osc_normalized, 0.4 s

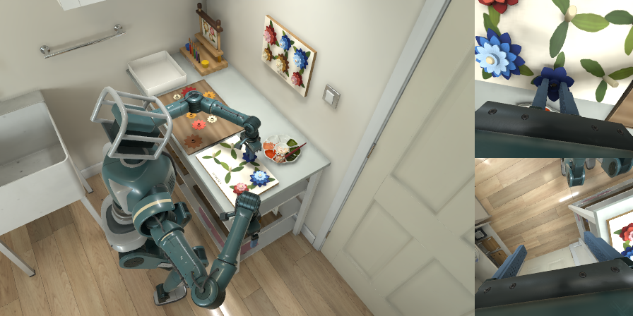R 331 -337 183, 0 1 -100, -1 100 1, 110. L 534 69 70, 0 0 -100, -18 98 0, 21. Base. Camera 56 -840 1335, 26 57 -78, 92 -39 2

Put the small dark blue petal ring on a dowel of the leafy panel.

[0.000, 0.000, 0.000, 0.000, 0.000, 0.000, -1.00, -0.004, 0.002, -0.172, 0.000, 0.000, 0.000, 0.71, 0.000, 0.000, 0.000]
